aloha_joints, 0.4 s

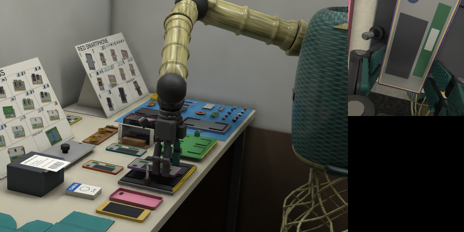R joints 106 -6 69 95 105 66 -72, 561 316 859, 0 0 -100, -22 -98 0, 70. Torso joints 594. Base. Camera 372 1862 1494, 11 -95 -30, -99 -13 7
[1.854, -0.112, 1.202, 1.659, 1.836, 1.159, -1.256, 0.62, 0.594, 0.000, 0.000, 0.000]

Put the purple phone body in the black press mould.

[1.841, -0.116, 1.193, 1.655, 1.825, 1.152, -1.264, 0.57, 0.594, 0.000, 0.000, 0.000]
